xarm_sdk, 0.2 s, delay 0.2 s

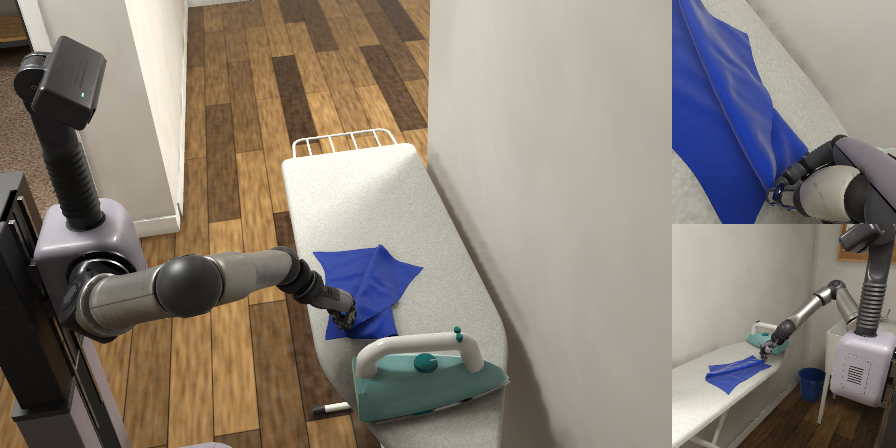R 482 -102 908, 0 0 -100, 100 -8 0, 0, tips 13 45 103, 13 57 105, 5 39 55, -8 36 47. Camera 375 -1094 1892, 9 80 -59, 99 -16 -6
arm.set_servo_cartesian([481.9, -102.5, 908.3, -179.9, -0.1, 85.3])
arm.set_gripper_position(0)
arm.move_thumb(13.2, 45.0, 103.0)
arm.move_index(12.6, 57.0, 105.0)
arm.move_middle(5.1, 39.0, 54.7)
arm.move_ring(-8.4, 36.0, 46.7)

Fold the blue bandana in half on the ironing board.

arm.set_servo_cartesian([477.5, -102.4, 901.4, -179.8, 0.0, 85.4])
arm.set_gripper_position(5)
arm.move_thumb(13.7, 49.0, 100.9)
arm.move_index(13.9, 48.0, 102.8)
arm.move_middle(5.2, 38.5, 53.9)
arm.move_ring(-8.3, 35.9, 47.0)
